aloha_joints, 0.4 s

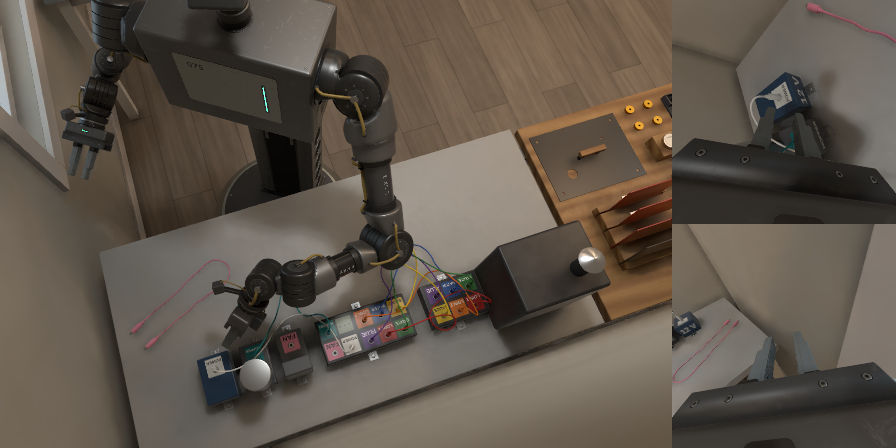R joints -52 15 27 137 -16 -15 31, 301 -400 176, 94 0 -35, 0 -100 0, 26. L joints 33 25 -45 105 -46 -60 0, 580 105 131, 64 -28 -72, -73 7 -68, 26. Torso joints 844. Base. Camera 691 370 1489, -32 -7 -94, -28 96 2
[0.570, 0.435, -0.782, 1.834, -0.796, -1.042, -0.003, 0.24, -0.908, 0.253, 0.468, 2.393, -0.280, -0.254, 0.535, 0.24, 0.844, 0.000, 0.000, 0.000]

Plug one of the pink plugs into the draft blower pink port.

[0.816, 0.311, -1.169, 1.651, -0.622, -0.997, -0.620, 0.24, -0.908, 0.254, 0.469, 2.393, -0.280, -0.252, 0.536, 0.24, 0.844, 0.000, 0.000, 0.000]
